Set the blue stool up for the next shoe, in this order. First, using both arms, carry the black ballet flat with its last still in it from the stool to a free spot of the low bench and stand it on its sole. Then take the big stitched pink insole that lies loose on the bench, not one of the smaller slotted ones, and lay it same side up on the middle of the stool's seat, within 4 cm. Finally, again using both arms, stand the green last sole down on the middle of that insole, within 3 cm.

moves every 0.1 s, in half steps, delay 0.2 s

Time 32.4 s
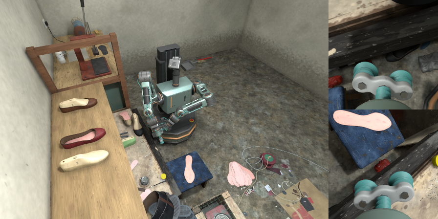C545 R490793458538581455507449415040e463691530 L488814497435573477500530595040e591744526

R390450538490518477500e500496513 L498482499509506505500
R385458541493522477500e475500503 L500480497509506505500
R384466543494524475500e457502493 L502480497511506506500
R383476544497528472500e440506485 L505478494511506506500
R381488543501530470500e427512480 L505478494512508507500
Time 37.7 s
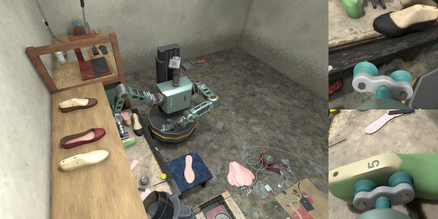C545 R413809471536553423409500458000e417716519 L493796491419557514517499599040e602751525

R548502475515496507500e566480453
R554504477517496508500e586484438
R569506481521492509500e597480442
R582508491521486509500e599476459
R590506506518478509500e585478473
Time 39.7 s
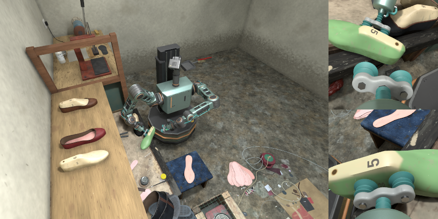C545 R460810490571568481474500404000e447707506 L493796491419557514517499599040e601751525

R500496500
hold
L496504502499500502460
L479520507498502512500
R500498500502498501500 L459538513499506520500
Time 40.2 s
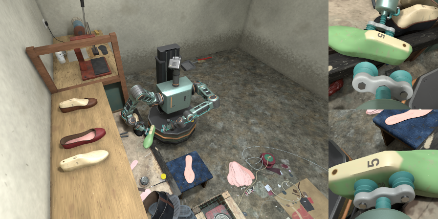C545 R462810492573568488483500401000e449707505 L493796491419557514517499599040e601751525

L448550514498508524500
L446548516497506523500
L450538514498502516500
L456526511
R499498502 L463518508
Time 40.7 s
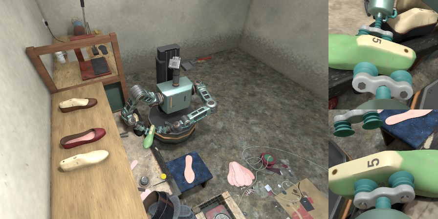C545 R462810492573568488484500401000e449707505 L483805494412544518521504598000e598765522

L469514506500500500500
L476512504
L482508503
L490504502
hold
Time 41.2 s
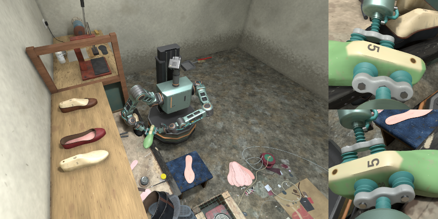C545 R461810492573568488484500401000e449707505 L473810496411542518522505598000e590770520

hold
R504490501503500502500 L500486500501500480500
R506482499503500505500 L504472498502500463500
R515482491 L513472490501500467500
R526490480 L525482479503500480500
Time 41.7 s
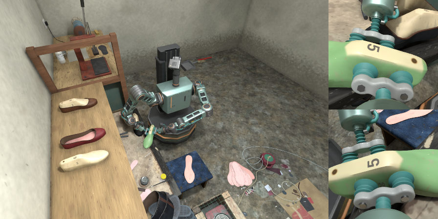C545 R461809492573567489484501401000e449707505 L473810496412544517521504598000e589768520

R537496470500500510500 L534488471
R538496472 L534490471
R525498482 L521492481502502491500
R511500493
L498496499
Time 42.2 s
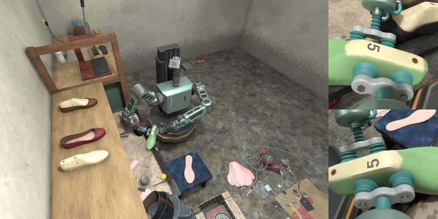C545 R467806487574567490484503401000e454705506 L479806491418555517521502598000e589759522

L500496500
R508500496 L504496495
R529498480498498512500 L525494479502500491500
R551496462 L547492461502500488500
R564496452 L561488449
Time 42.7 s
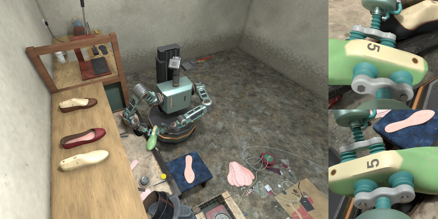C545 R469806486574567490484502401000e455705506 L480806490418555517521502598000e590759522

R567496448e572500491 L561488449
R568496447e573502492 L565488447
R571496447e572502496 L567488448
R577496442e574504497 L575486442
R587494436497498510500e577506497 L584486437503500493500
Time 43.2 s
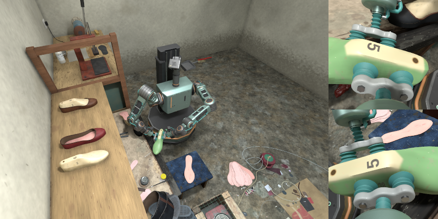C545 R485804473573568490485502401000e469706502 L497804477419557516521502598000e596757523

R592494433e577508497 L589486433
R594496434e574512497 L590486436
R594498437e569516497 L591488437502500491500
R596500438498498509500e568518495 L593490438
R599502441e566522494 L595492443
